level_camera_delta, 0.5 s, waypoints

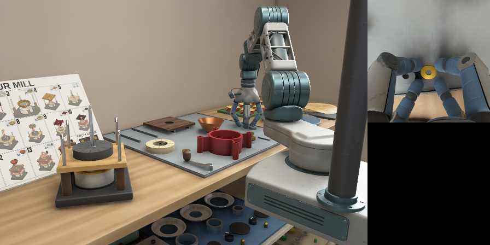R 268 372 1389, 0 100 0, 13 0 99, 33, tips 0 -26 157, 26 0 157, 0 26 157, -26 0 157. Base. Camera 397, 0 26 97, 100 0 0

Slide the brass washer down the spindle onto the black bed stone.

R500502500500500500478t500510500i489500499m500489499r510500499 B500500500
